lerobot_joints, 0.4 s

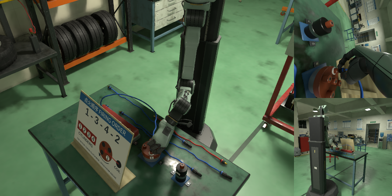R joints -14 25 92 -29 -77 -12, 737 42 912, 13 -55 -83, 98 19 2, 0, tips 12 45 146, 35 66 148, 8 53 77, -13 51 68. Torso joints 623. Base. Camera 1470 388 1920, -68 -35 -64, -44 90 -1
{"j1.pos": -14.0, "j2.pos": 25.1, "j3.pos": 92.4, "j4.pos": -29.3, "j5.pos": -76.9, "j6.pos": -12.5, "grip.pos": 0, "thumb_x.pos": 11.7, "thumb_y.pos": 44.7, "thumb_z.pos": 145.9, "index_x.pos": 34.6, "index_y.pos": 65.6, "index_z.pos": 148.3, "middle_x.pos": 8.3, "middle_y.pos": 53.2, "middle_z.pos": 76.5, "ring_x.pos": -13.4, "ring_y.pos": 50.9, "ring_z.pos": 68.2, "t1.pos": 622.9, "forward.pos": 0.0, "left.pos": 0.0, "turn_left.pos": 0.0}

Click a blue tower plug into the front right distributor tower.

{"j1.pos": -13.6, "j2.pos": 24.3, "j3.pos": 90.9, "j4.pos": -29.3, "j5.pos": -75.7, "j6.pos": -12.2, "grip.pos": 0, "thumb_x.pos": 22.6, "thumb_y.pos": 68.8, "thumb_z.pos": 136.8, "index_x.pos": 26.2, "index_y.pos": 45.7, "index_z.pos": 138.6, "middle_x.pos": 8.3, "middle_y.pos": 53.9, "middle_z.pos": 76.2, "ring_x.pos": -13.4, "ring_y.pos": 51.6, "ring_z.pos": 67.6, "t1.pos": 622.0, "forward.pos": 0.0, "left.pos": 0.0, "turn_left.pos": 0.0}
